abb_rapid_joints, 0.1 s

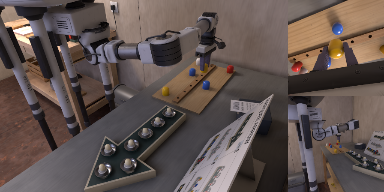R joints 17 100 -88 103 -80 90 -76, 643 292 121, 0 1 -100, -29 -96 -1, 34. Torso joints 612. Base. Camera 831 -654 597, -42 72 -56, 89 46 -7
MoveAbsJ [16.5,100.3,-87.6,103.4,-79.5,89.6,-76.0], vmax, fine, tool0;
g_MoveTo 34.3;
Set_torso [611.8];
Set_base [0.0,0.0,0.0];

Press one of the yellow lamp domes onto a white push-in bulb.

MoveAbsJ [25.7,99.6,-85.6,111.5,-79.2,90.5,-76.9], vmax, fine, tool0;
g_MoveTo 0.1;
